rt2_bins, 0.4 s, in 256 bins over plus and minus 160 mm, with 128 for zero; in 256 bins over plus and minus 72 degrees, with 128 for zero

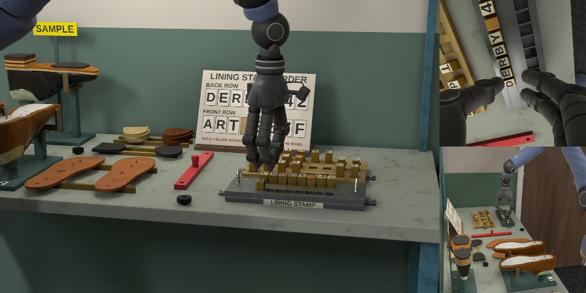R 396 -774 883, 0 0 -100, -89 45 0, 23, tips 0 -24 177, 15 21 178, -15 23 178. Base. Camera -1084 -783 1294, 96 7 -25, 7 -100 -1

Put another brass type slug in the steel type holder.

0 171 111 129 128 128 51 216 128 128 128 128 128 128 128 128 128 128 128 128
